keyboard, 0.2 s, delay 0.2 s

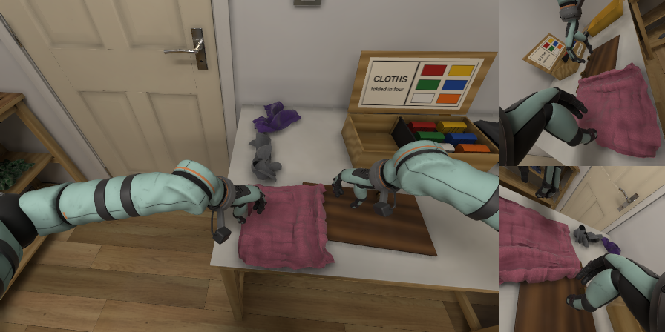R 227 467 326, 6 100 -3, -55 6 83, 30, tips 13 18 104, 18 60 105, 3 60 105. L -4 467 284, 7 100 2, -79 6 -61, 30, tips 13 -18 104, 18 -61 105, 3 -60 105. Base. Head 5 38. Camera 563, -1 73 68, 100 1 0

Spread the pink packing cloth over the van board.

R> d3 r3 s9 i1 e4 j1 x1 L> a20 r4 w7 q4 j1
